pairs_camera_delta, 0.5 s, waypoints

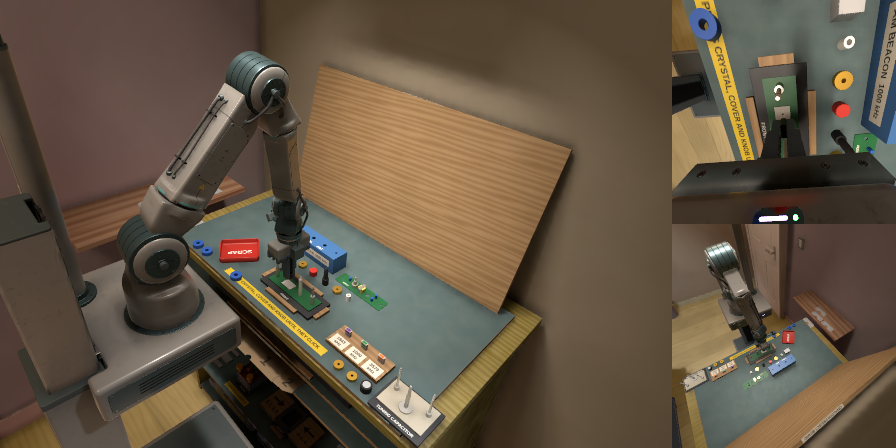R -131 137 1245, -6 83 56, 72 -35 60, 7. Base. Camera 1700, 7 -83 -56

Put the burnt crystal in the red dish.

position x=-71 y=-87 z=+17 rotation rx=+0.0 ry=+0.0 rz=+0.0 grip=-7 | base forward=+0 left=+0 turn_left=+0.0
